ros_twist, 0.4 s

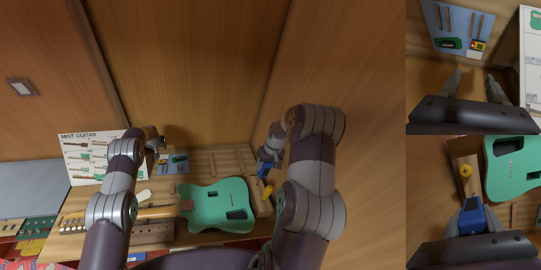R 460 -337 229, 1 -1 -100, 0 100 -1, 46. L 708 168 146, 42 -2 -91, 3 100 -1, 56. Base. Camera 27 -10 883, 71 -7 -70, -10 -99 0

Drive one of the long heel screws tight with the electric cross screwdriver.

right_twist: {linear: {x: -0.009, y: 0.056, z: 0.120}, angular: {x: 0.00, y: 0.00, z: 0.00}}
right_gripper: {position: 0.036}
left_twist: {linear: {x: 0.000, y: 0.000, z: 0.000}, angular: {x: 0.00, y: 0.00, z: 0.00}}
left_gripper: {position: 0.056}
cmd_vel: {linear: {x: 0.000, y: 0.000}, angular: {z: 0.000}}
